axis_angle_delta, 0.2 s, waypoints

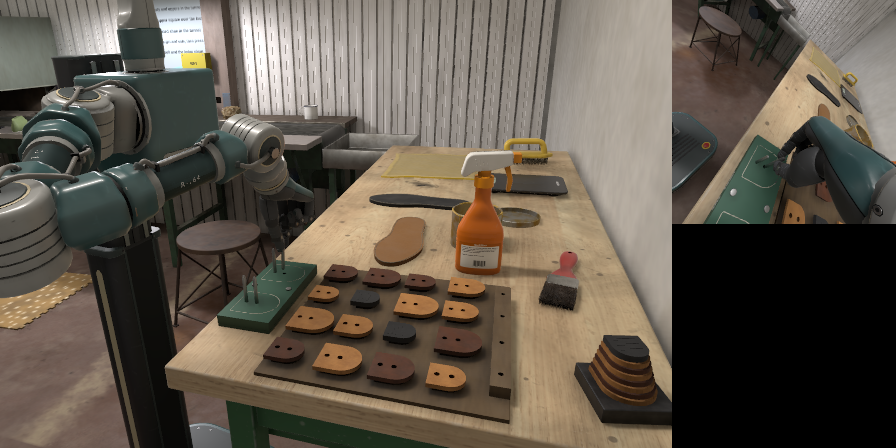R 333 -21 982, 1 0 -100, -13 99 0, 0, tips 16 38 124, 16 57 126, 6 44 73, -10 40 65, -21 39 58. Camera 781 -703 1314, -42 84 -35, 90 44 -3

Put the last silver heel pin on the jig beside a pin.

position: 0.0 0.1 -1.0; rotation: 0.41 -0.78 -0.48 0.1; thumb: 0.0 0.1 -0.1; index: 0.0 -0.2 0.0; middle: 0.0 0.0 0.0; ring: 0.0 0.0 0.1; little: -0.1 0.0 0.1
